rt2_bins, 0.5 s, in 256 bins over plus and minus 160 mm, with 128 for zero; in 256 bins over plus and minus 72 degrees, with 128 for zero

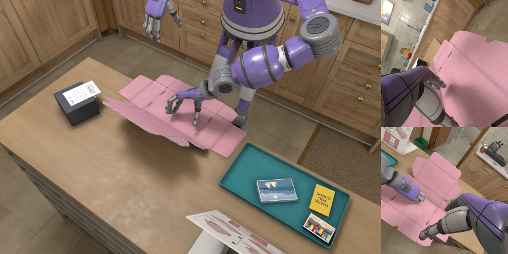R 398 -90 271, -28 0 -96, 96 0 -28, 71, tips 48 16 125, 21 104 124, 4 100 123, -13 97 120. L 520 62 34, 42 -3 -90, 2 100 -2, 81, tips 15 0 126, 21 -94 128, 4 -98 125, -12 -100 122. Base. Camera 1086 476 864, -51 -35 -79, -56 83 0

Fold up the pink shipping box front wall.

0 128 128 128 128 128 128 0 122 123 127 128 129 128 128 129 129 128 132 128 128 128 128 128 128 128 138 128 122 127 128 138 127 128 133 128 128 133 128 128 128 128
